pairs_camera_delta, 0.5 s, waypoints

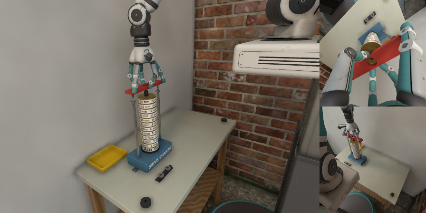R -61 -91 734, 5 93 37, -81 -18 56, 39, tips 0 -28 146, 96 -31 142, 16 22 146, -16 22 146, -90 -30 145. Base. Camera 543, -4 -93 -37

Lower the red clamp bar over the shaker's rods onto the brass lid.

position x=+1 y=+11 z=+4 rotation rx=+0.1 ry=-0.3 rz=+0.0 grip=-15 thumb thumb_x=+0 thumb_y=+20 thumb_z=-11 index index_x=+0 index_y=+0 index_z=+0 middle middle_x=-1 middle_y=-16 middle_z=-6 ring ring_x=+0 ring_y=-19 ring_z=-7 little little_x=+1 little_y=+1 little_z=+0 | base forward=-1 left=+0 turn_left=+0.0
